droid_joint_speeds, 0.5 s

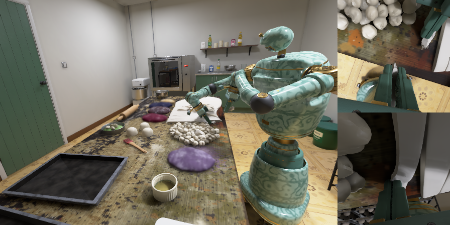R joints 76 30 -71 79 -130 131 20, 468 -151 18, -54 19 -82, -33 -94 0, 0. L joints 87 4 -77 115 113 -135 134, 402 -57 124, 27 -10 -96, -32 -95 0, 7. Torso joints 227. Base. Camera 917 830 445, -16 -94 -31, -98 18 -6

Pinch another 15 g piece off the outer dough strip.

[0.00, 0.00, 0.00, 0.01, 0.00, 0.00, 0.00, 1.00, 0.05, 0.04, 0.01, 0.05, 0.05, 0.01, 0.02, 0.94, 0.000, 0.000, 0.000, 0.000]
